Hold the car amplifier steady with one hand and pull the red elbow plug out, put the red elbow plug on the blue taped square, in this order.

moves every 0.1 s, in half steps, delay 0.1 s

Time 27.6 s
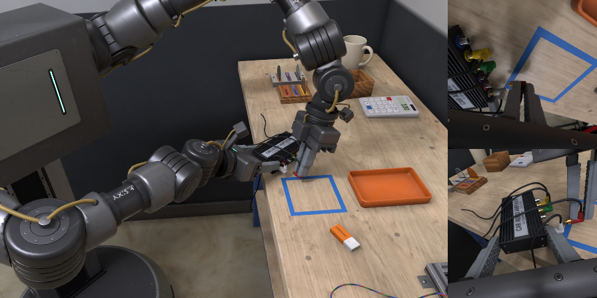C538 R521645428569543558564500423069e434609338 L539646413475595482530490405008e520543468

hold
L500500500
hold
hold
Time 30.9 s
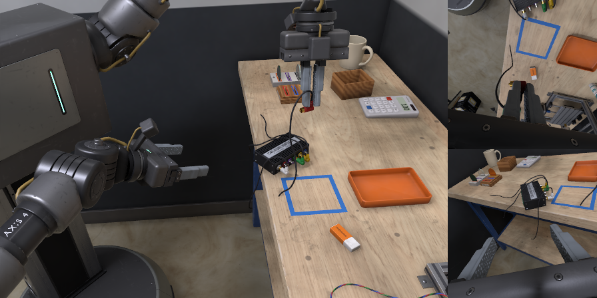C538 R481629408571543556562500422083e418601305 L538594402501596472600502508008e505522477

hold
hold
hold
hold
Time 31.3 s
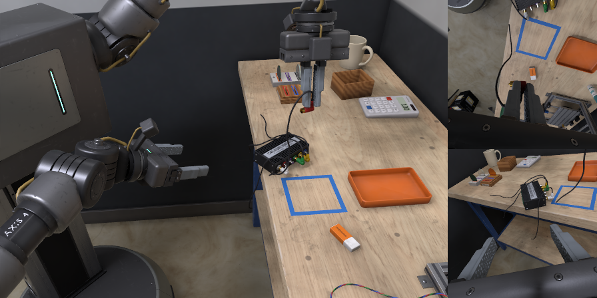C538 R481629408571543556562500422083e418601305 L538594402501596472600502508008e505522477

hold
hold
hold
hold
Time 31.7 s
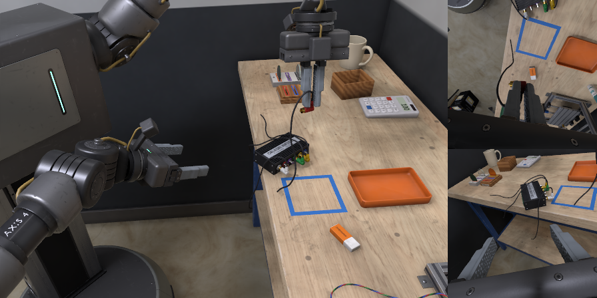C538 R481629408571543556562500422083e418601305 L538594402501596472600502508008e505522477

hold
hold
hold
hold
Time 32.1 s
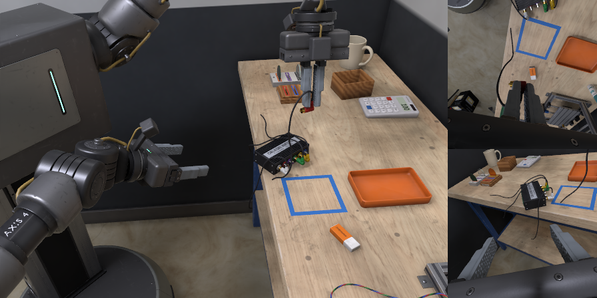C538 R481629408571543556562500422083e418601305 L538594402501596472600502508008e505522477

hold
hold
hold
hold
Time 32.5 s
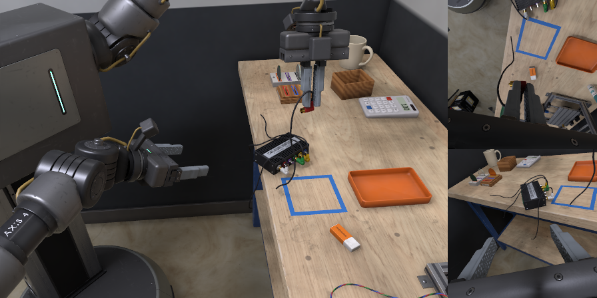C538 R481629408571543556562500422083e418601305 L538594402501596472600502508008e505522477

hold
hold
hold
hold
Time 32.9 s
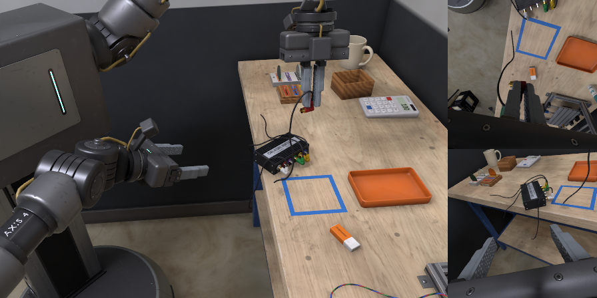C538 R481629408571543556562500422083e418601305 L538594402501596472600502508008e505522477

hold
hold
L478502490
L457504481
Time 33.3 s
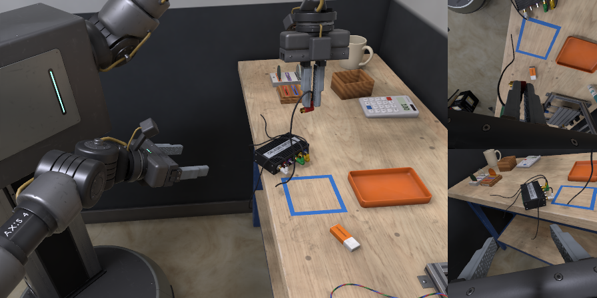C538 R481629408571543556562500422083e418601305 L538594402501596472600502508008e505522477

L444510476
L446518476
L457540481
L476560488500500500500
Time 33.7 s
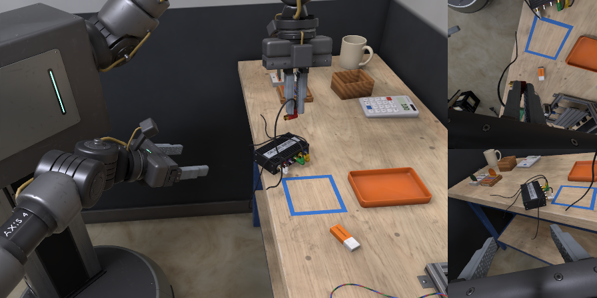C538 R481629408571543556562500422083e418601305 L529596398501596472600501508008e505521477

L491580496e532540496
L502592500
L509596504
L517592508
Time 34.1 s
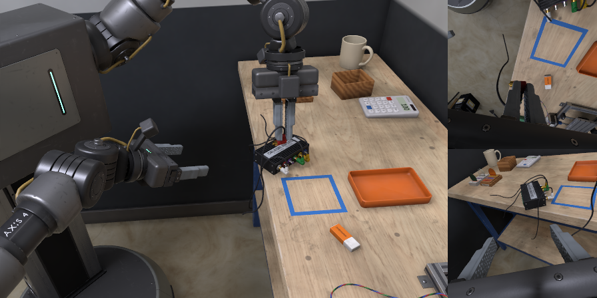C538 R481629408571543556562500422083e418601305 L526611396501596472600502508008e510528475

L528586511
L542578514
L555570520
L567566523
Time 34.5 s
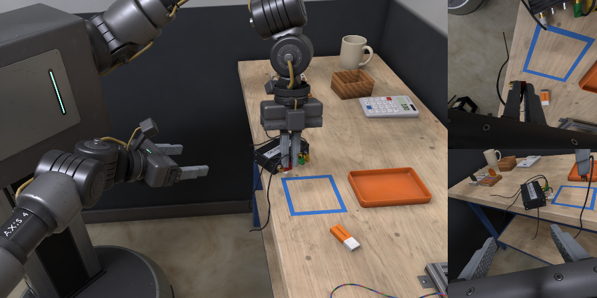C538 R481629408571543556562500422083e418601305 L533630398501596472600502508008e518539474

L568562523
L563560522
L549554518
L534548513
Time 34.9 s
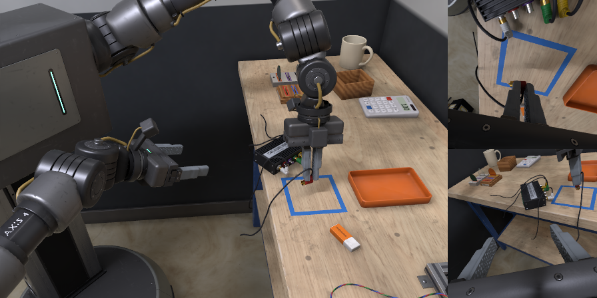C538 R481629408571543556562500422083e418601305 L544641402500596472600502508008e521545473

L519536507
L507526504
hold
L498504500
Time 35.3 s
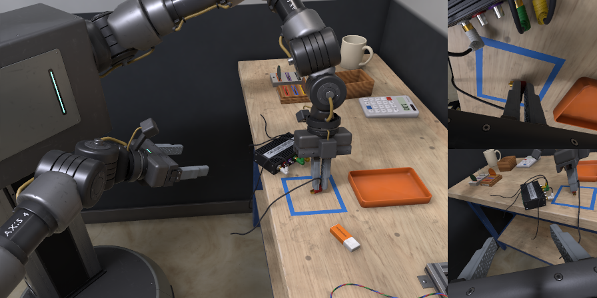C538 R481629408571543556562500422083e418601305 L549649404501596472600502508008e523550472

hold
hold
hold
R500500500
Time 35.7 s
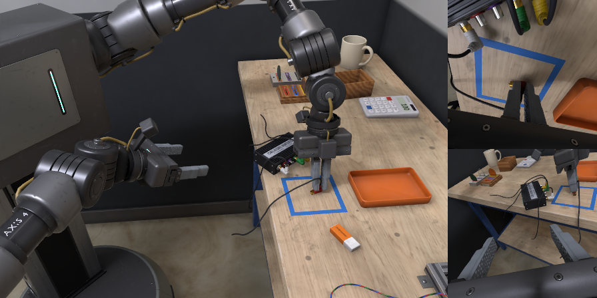C538 R481629408571543556562500422083e418602305 L549649404501596472600501509008e523550472

L498504500500500500522
hold
hold
hold
hold
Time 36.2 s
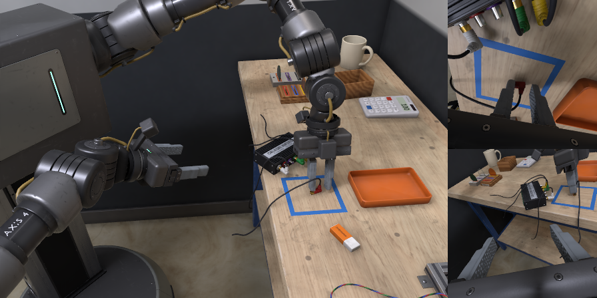C538 R481629408571543556562500422083e418602305 L549650404501596472600501509030e523551472

hold
hold
L501486504
L500462510
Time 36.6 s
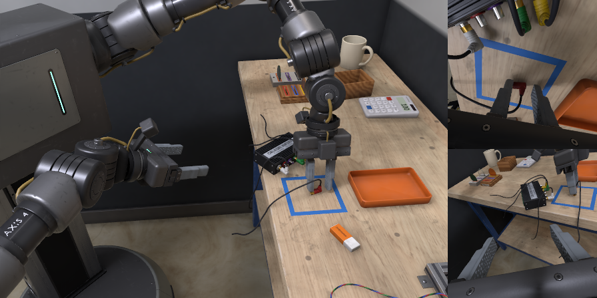C538 R481629408571543556562500422083e418601305 L549649404501596472600501508030e523550472

L500436516
L497422520500502500503
L497416522500510500500
L497416522500522502510
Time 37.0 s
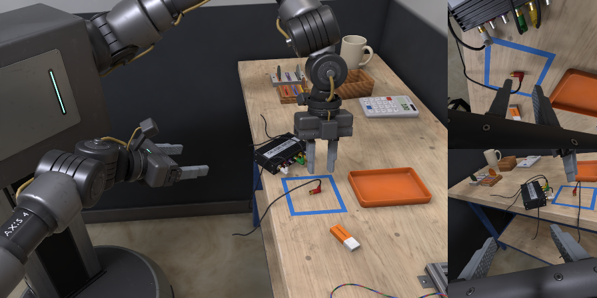C538 R481629408571543556562500422083e418602305 L549635408501596472600501506033e519543478

L499434529500534502500
L499466539498538501509
L498490549498540500500
L499500553498540501510
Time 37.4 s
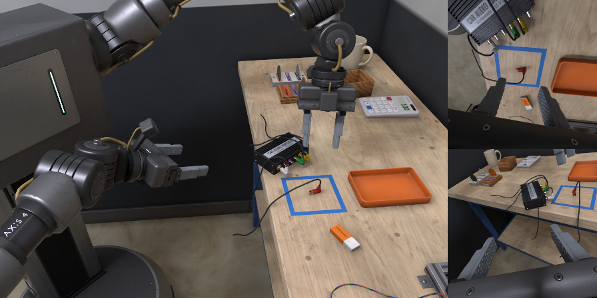C538 R481629408571543556562500422083e418602305 L548626414494595471599502485051e516539482

L499498553498542501500e494504525
L497498553498542501509
L497498553498542500500
L499498553498540500509
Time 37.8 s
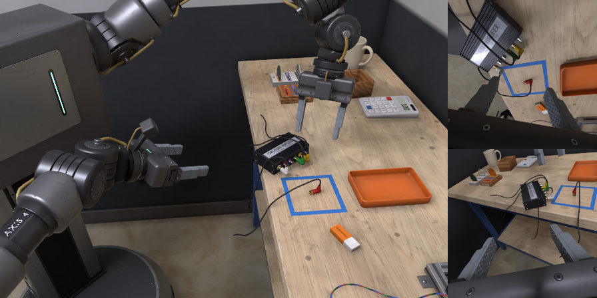C538 R481629408571543556562500422083e418601305 L548626426484595472589501454070e514539489

L499498553498540501500
L499498553498540501504
L498508557498538500500
L499520562498536500500
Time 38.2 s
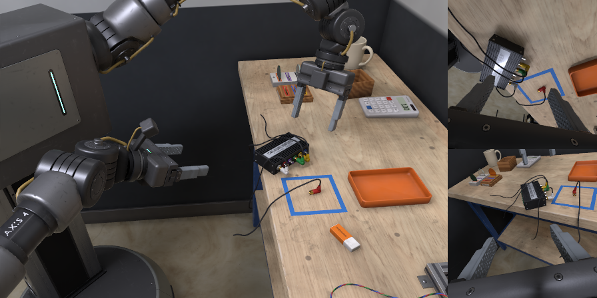C538 R481629408571543556562500422083e418601305 L548626435478594475576501435083e513538490

L500528560498528500500
L500530551500520500500
L500524535500512500500
hold
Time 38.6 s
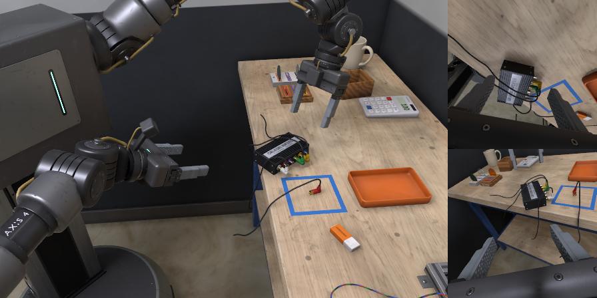C538 R481629408571543556562500422083e418601305 L549632447473594479562500422083e513539492

hold
hold
hold
L491518494
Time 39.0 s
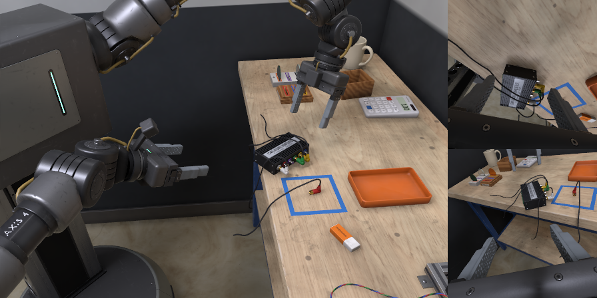C538 R481629408571543556562500422083e418601305 L548632447473594479562500421083e513539492

L482534489
L477546486500498500500
L479544486500498500500
L481540487
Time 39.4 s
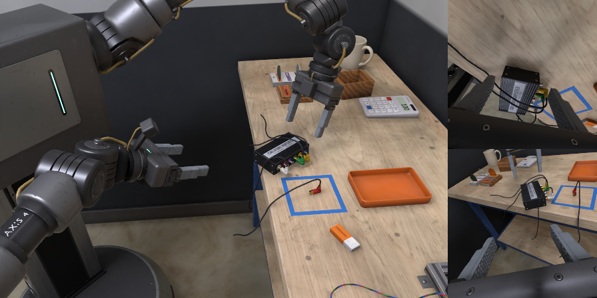C538 R481629408571543556562500422083e418601305 L545639445473594479562500422083e514541493

L484530488
L486524490
L488522491
hold
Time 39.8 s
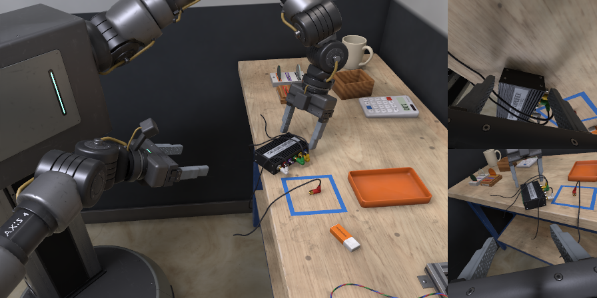C538 R481629408571543556562500422083e418601305 L542645443473594479562500422083e516545493

L497506497
L500500500
L500500500500500500483
hold
hold
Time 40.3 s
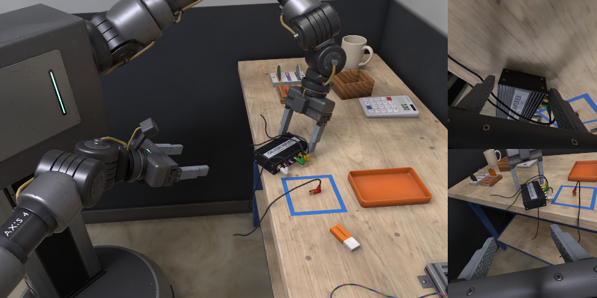C538 R481629408571543556562500422083e418601305 L542646443473594479562500422083e516546493

hold
L500498500500500500490
L500498500500500500490
L500498500500500500490
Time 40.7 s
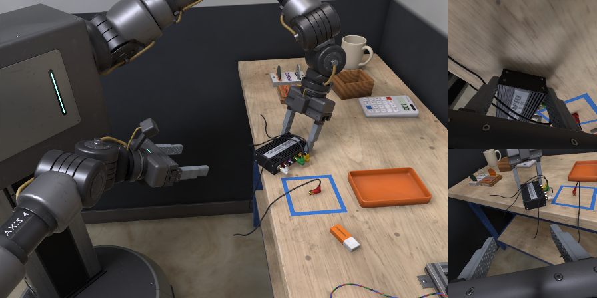C538 R481629408571543556562500422083e418601305 L542646443473594479562500422070e516546493

hold
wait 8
L499498520500494500500
L500498541500490500500
L502498566500484500500
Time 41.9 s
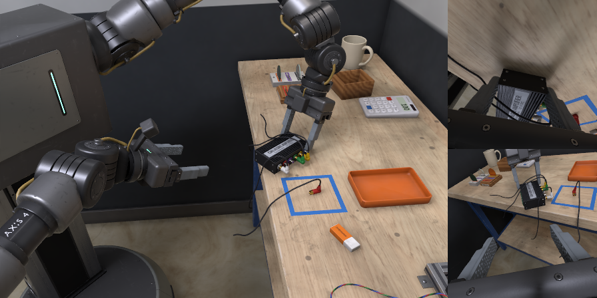C538 R481629408571543556562500422083e418601305 L542646445474594478564500423070e516546494

L505498581500482500500
L504498592500480500500
L502498593500478500500
L501498595500478500500
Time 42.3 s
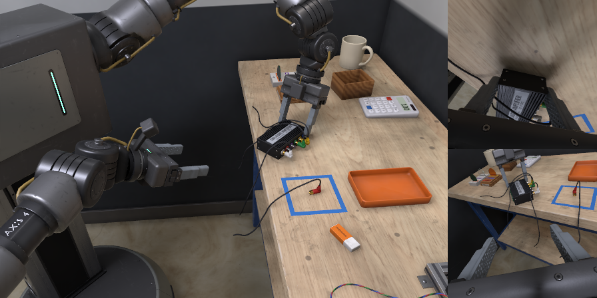C538 R481629408571543556562500422083e418601305 L543646464478594475575500433070e509550511

L501498595500478500500
L503498589500480500500
L503498581500480500500
L501498562500484502500
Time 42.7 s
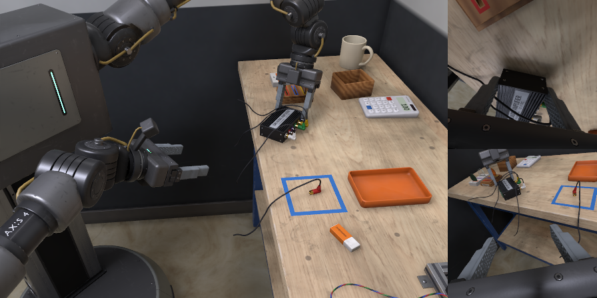C538 R481629408571543556562500422083e418601305 L544646479481594472582499443070e503553521

L501498546500488500500
L500498525
hold
hold
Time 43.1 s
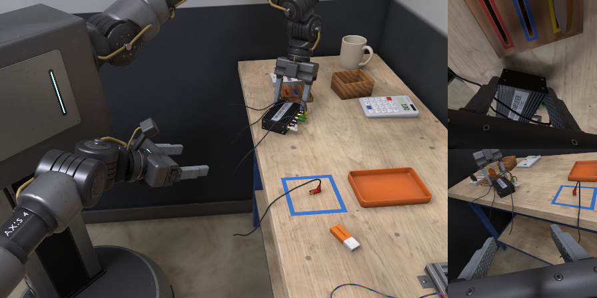C538 R481629408571543556562500422083e418601305 L544646487483594471586500449070e499553525

hold
L500498500500500500500
hold
hold
hold
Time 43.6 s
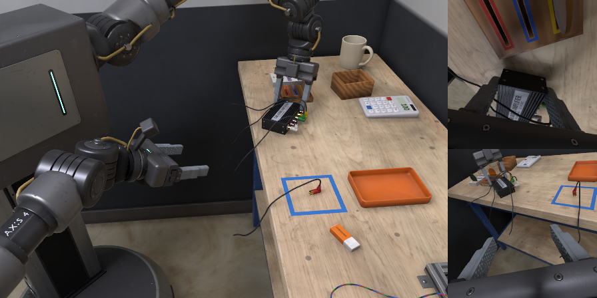C538 R481629408571543556562500422083e418601305 L544646487483594471586500449070e500553525

hold
L500498498500508500500
L503498497500514500500
L508498494500522500500
L510498492500528500500
L511498490500532500500
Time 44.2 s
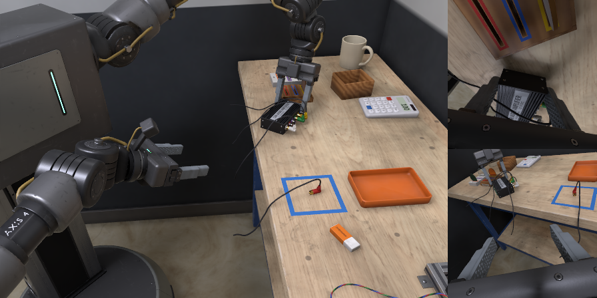C538 R481629408571543556562500422083e418601305 L545646487480594472582500442070e502552522

L509498490500532500500
L509498490500530500500
L506498491500528500500
L506498491500522500500
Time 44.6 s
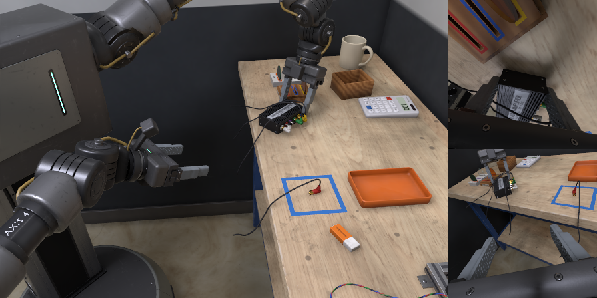C538 R481629408571543556562500422083e418601305 L547646485475594477567500426070e507549513

L503498495500514500500
L499498498500502500500
L495498503500490500500
L494498507500480500500
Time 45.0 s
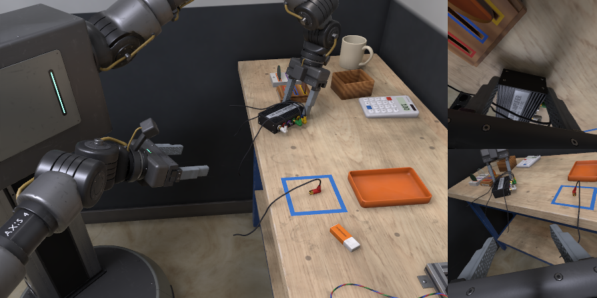C538 R481629408571543556562500422083e418601305 L548646484473594480559500419070e509548509

L491498510500474500500
L491498510500470500500
L489498510500470500500
L490498508500472500500
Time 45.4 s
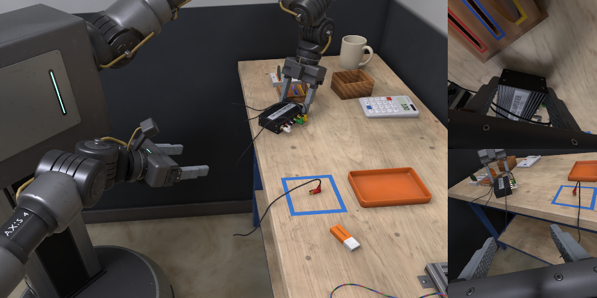C538 R481629408571543556562500422083e418601305 L546646485476594476572500430070e506550516

L490498506498476500500
L493498504498480500500
L495500503500486502500
L498498500
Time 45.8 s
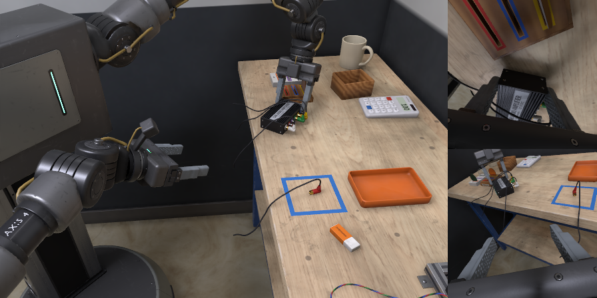C538 R481629408571543556562500422083e418602305 L544646487481594472583500444070e501554524

hold
hold
hold
hold
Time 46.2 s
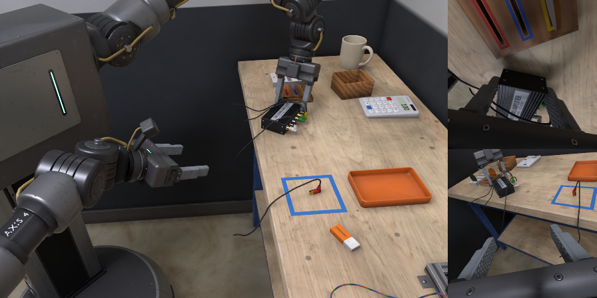C538 R481629408571543556562500422083e418601305 L544646487481594472584500446070e501554524

L498498500500500500514
hold
hold
hold
L501496502
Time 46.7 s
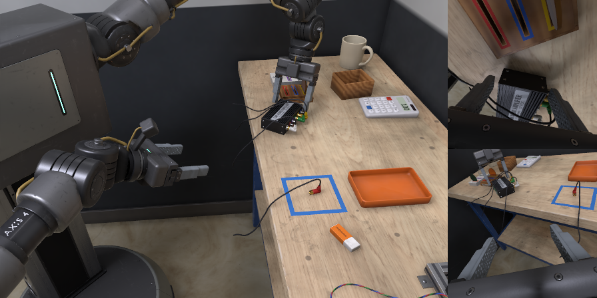C538 R481629408571543556562500422083e418601305 L544646487481594472584500446084e501553524

L507478512
L511454521
L507430529
L499416531
